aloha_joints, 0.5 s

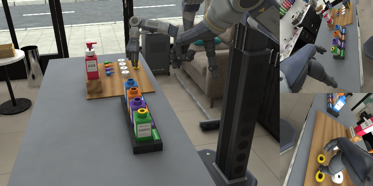R joints 98 36 -68 84 70 -99 -89, 334 -402 49, 0 0 -100, 42 91 0, 50, tips 15 14 124, 24 79 126, 7 79 125, -10 41 66, -22 39 60. L joints 85 82 -55 77 110 -108 -60, 381 447 351, 0 0 -100, -48 87 0, 96, tips 15 12 123, 23 -106 124, 6 -106 125, -10 -40 66, -21 -39 60. Torso joints 647. Base. Camera 683 1043 627, -22 -86 -46, -96 26 -3
[1.480, 1.432, -0.951, 1.351, 1.919, -1.878, -1.040, 1.00, 0.015, 0.012, 0.123, 0.023, -0.106, 0.124, 0.006, -0.106, 0.125, -0.010, -0.040, 0.066, -0.021, -0.039, 0.060, 1.715, 0.622, -1.184, 1.471, 1.227, -1.733, -1.559, 0.52, 0.015, 0.014, 0.124, 0.024, 0.079, 0.126, 0.007, 0.079, 0.125, -0.010, 0.041, 0.066, -0.022, 0.039, 0.060, 0.647, 0.000, 0.000, 0.000]

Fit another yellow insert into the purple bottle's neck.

[1.480, 1.431, -0.952, 1.351, 1.919, -1.878, -1.041, 1.00, 0.015, 0.012, 0.123, 0.023, -0.106, 0.124, 0.005, -0.106, 0.125, -0.010, -0.040, 0.066, -0.021, -0.039, 0.061, 1.727, 0.605, -1.221, 1.428, 1.211, -1.687, -1.601, 0.24, 0.015, 0.028, 0.124, 0.024, 0.066, 0.126, 0.007, 0.066, 0.125, -0.010, 0.041, 0.066, -0.021, 0.039, 0.059, 0.647, 0.000, 0.000, 0.000]
